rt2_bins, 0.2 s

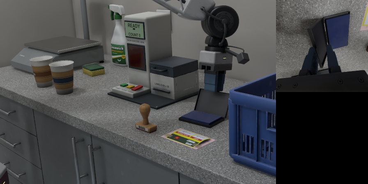R 897 39 85, -12 -15 -98, -62 -76 19, 22. Camera 792 -1208 463, -9 95 -29, 99 7 -7

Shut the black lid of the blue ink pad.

0 117 115 132 150 110 127 195
